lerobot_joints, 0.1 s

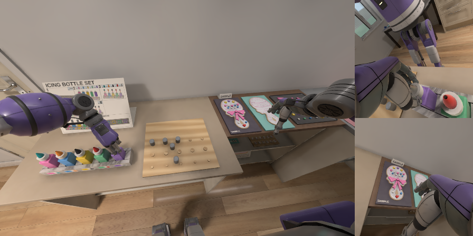R joints 110 104 -111 127 50 -64 62, 332 -450 1062, 0 0 -100, 88 -48 0, 96, tips 15 -12 123, 21 106 124, 4 106 125, -13 107 122. L joints 88 49 -108 80 124 -78 -118, 375 231 941, 1 -1 -100, 75 66 0, 26, tips 15 -26 124, 24 -68 125, 6 -67 125, -10 -43 56. Torso joints 537. Base. Camera 84 -12 1430, 65 -10 -75, -15 -99 0
{"right_j1.pos": 110.1, "right_j2.pos": 104.1, "right_j3.pos": -111.1, "right_j4.pos": 126.9, "right_j5.pos": 50.1, "right_j6.pos": -63.8, "right_j7.pos": 61.6, "right_grip.pos": 100, "right_thumb_x.pos": 15.0, "right_thumb_y.pos": -12.1, "right_thumb_z.pos": 123.1, "right_index_x.pos": 21.1, "right_index_y.pos": 105.7, "right_index_z.pos": 124.2, "right_middle_x.pos": 4.0, "right_middle_y.pos": 106.3, "right_middle_z.pos": 125.3, "right_ring_x.pos": -12.5, "right_ring_y.pos": 106.7, "right_ring_z.pos": 121.6, "left_j1.pos": 88.1, "left_j2.pos": 48.6, "left_j3.pos": -107.8, "left_j4.pos": 80.2, "left_j5.pos": 124.3, "left_j6.pos": -77.7, "left_j7.pos": -118.3, "left_grip.pos": 27, "left_thumb_x.pos": 14.7, "left_thumb_y.pos": -26.3, "left_thumb_z.pos": 124.3, "left_index_x.pos": 23.7, "left_index_y.pos": -68.2, "left_index_z.pos": 125.0, "left_middle_x.pos": 6.1, "left_middle_y.pos": -67.2, "left_middle_z.pos": 125.1, "left_ring_x.pos": -10.0, "left_ring_y.pos": -43.1, "left_ring_z.pos": 55.7, "t1.pos": 537.1, "forward.pos": 0.0, "left.pos": 0.0, "turn_left.pos": 0.0}

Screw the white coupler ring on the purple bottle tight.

{"right_j1.pos": 110.3, "right_j2.pos": 104.5, "right_j3.pos": -110.7, "right_j4.pos": 127.2, "right_j5.pos": 50.3, "right_j6.pos": -63.9, "right_j7.pos": 61.4, "right_grip.pos": 100, "right_thumb_x.pos": 14.9, "right_thumb_y.pos": -12.0, "right_thumb_z.pos": 123.1, "right_index_x.pos": 21.1, "right_index_y.pos": 105.6, "right_index_z.pos": 124.3, "right_middle_x.pos": 3.9, "right_middle_y.pos": 106.3, "right_middle_z.pos": 125.3, "right_ring_x.pos": -12.6, "right_ring_y.pos": 106.7, "right_ring_z.pos": 121.6, "left_j1.pos": 90.4, "left_j2.pos": 40.9, "left_j3.pos": -110.7, "left_j4.pos": 77.7, "left_j5.pos": 117.3, "left_j6.pos": -89.0, "left_j7.pos": -136.7, "left_grip.pos": 12, "left_thumb_x.pos": 14.6, "left_thumb_y.pos": -39.7, "left_thumb_z.pos": 121.1, "left_index_x.pos": 22.8, "left_index_y.pos": -61.7, "left_index_z.pos": 124.0, "left_middle_x.pos": 6.1, "left_middle_y.pos": -60.9, "left_middle_z.pos": 122.6, "left_ring_x.pos": -10.0, "left_ring_y.pos": -43.1, "left_ring_z.pos": 55.7, "t1.pos": 535.8, "forward.pos": 0.0, "left.pos": 0.0, "turn_left.pos": 0.0}
